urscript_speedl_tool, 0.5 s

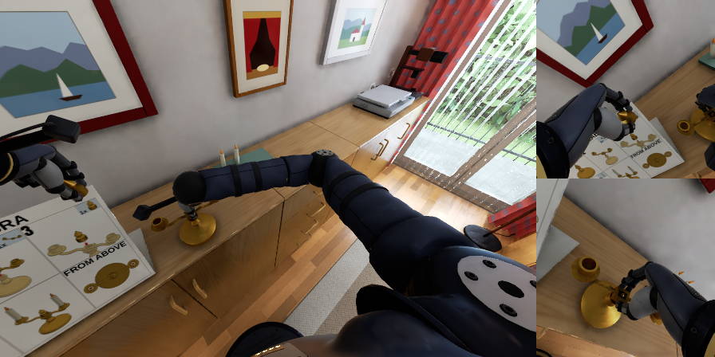R -233 481 324, -1 100 -1, -61 0 79, 21, tips 16 28 124, 24 63 125, 7 63 125, -10 43 56, -22 42 51. L -377 275 235, -7 99 10, 57 12 -82, 19, tips 15 -28 124, 24 -62 125, 6 -62 125, -10 -43 56, -22 -41 51. Base. Camera 591, 2 71 70, 100 -2 0

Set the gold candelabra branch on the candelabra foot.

speedl(in_tool([0.000, 0.000, 0.021, 0.01, 0.00, -0.07]), a=5) # right
rq_move(240) # right
set_thumb([0.000, 0.000, 0.000]) # right
set_index([0.000, 0.000, 0.000]) # right
set_middle([0.000, 0.000, 0.000]) # right
set_ring([0.000, 0.000, 0.000]) # right
set_little([0.000, 0.000, 0.000]) # right
speedl(in_tool([0.000, 0.000, 0.000, 0.00, 0.00, 0.00]), a=5) # left
rq_move(245) # left
set_thumb([0.000, 0.000, 0.000]) # left
set_index([0.000, 0.000, 0.000]) # left
set_middle([0.000, 0.000, 0.000]) # left
set_ring([0.000, 0.000, 0.000]) # left
set_little([0.000, 0.000, 0.000]) # left
set_base([0.000, 0.000, 0.000])
